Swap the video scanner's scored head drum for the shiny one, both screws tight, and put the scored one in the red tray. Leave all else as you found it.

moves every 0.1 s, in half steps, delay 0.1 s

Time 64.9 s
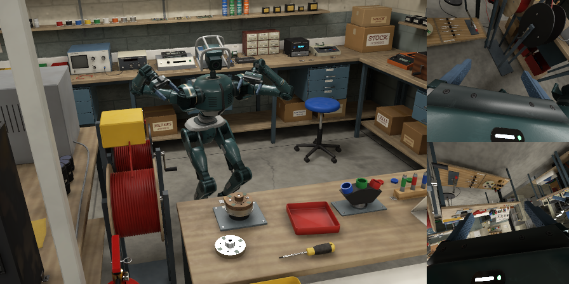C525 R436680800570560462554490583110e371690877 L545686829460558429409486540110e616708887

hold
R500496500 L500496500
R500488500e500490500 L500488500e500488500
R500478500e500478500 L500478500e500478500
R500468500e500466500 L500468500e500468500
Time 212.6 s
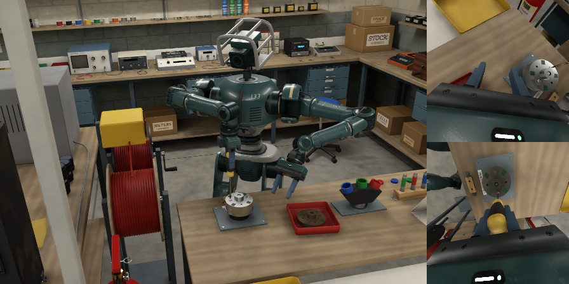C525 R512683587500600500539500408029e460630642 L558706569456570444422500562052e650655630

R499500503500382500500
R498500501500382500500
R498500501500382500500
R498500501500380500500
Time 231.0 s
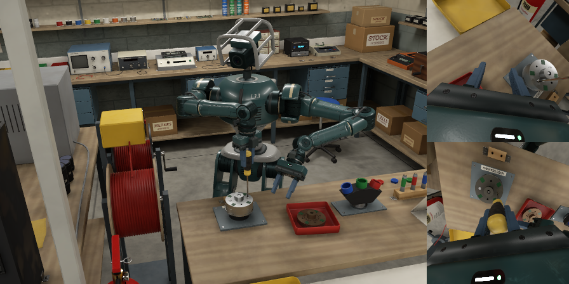C525 R529684591500600499583500555029e470638638 L558706569456570444422500562052e650655629

R503508501502622499500
R503508501502622499500
R504508499503622501500
R504508499503622501500
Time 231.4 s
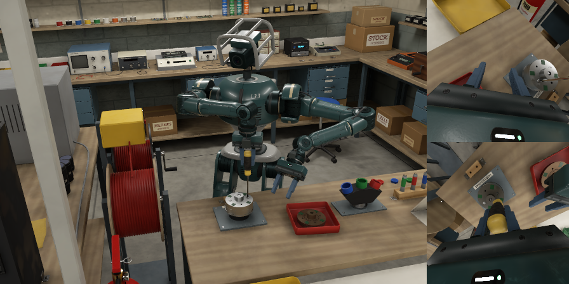C525 R529684591500600499596500471029e470636638 L558706569456570444422500562052e650655629

R502508499502622499500
R502508499500622500500
R502506499502622499500
R501506497502622499500
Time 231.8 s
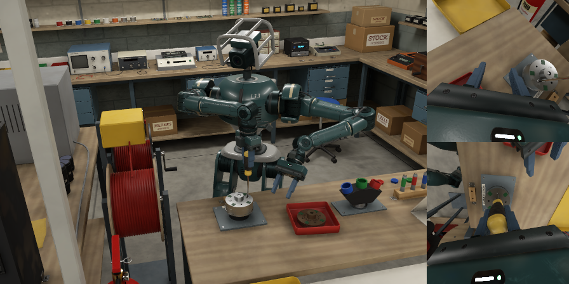C525 R529684591500600500539500408029e471634638 L558706569456570444422500562052e650655629

R501506497502614499500
R502506499500574500500
R502506499500530500500
R500506500
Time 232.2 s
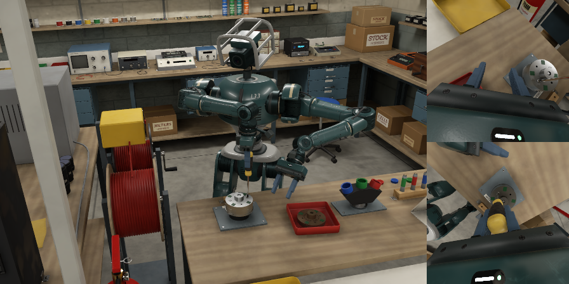C525 R530684591500600499476499403029e472632639 L558706569456570444422500562052e650655629

hold
R500506500502498499500
R500496500500486500500
R501488502500466500500
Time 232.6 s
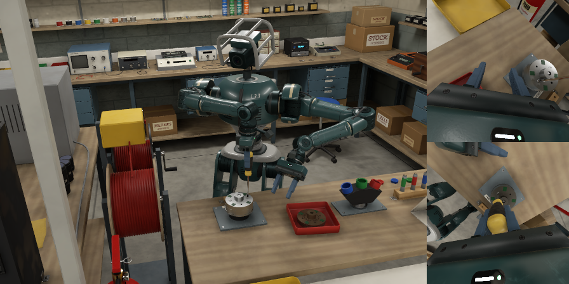C525 R529684591500600500476500403029e472632639 L558706569456570444422500562052e650655629

R501486502500432500500
R501492502500400500500
R501498502500386500500
R498502501500382500500
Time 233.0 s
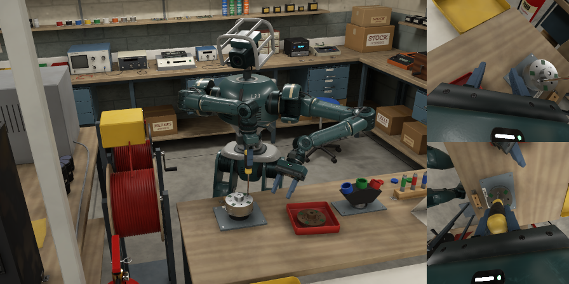C525 R530682591500600500532500405029e472633639 L558706569456570444422500562052e650655629

R498500501500382500500
R498500501500382500500
R499500503500382500500
R499500503498380501500
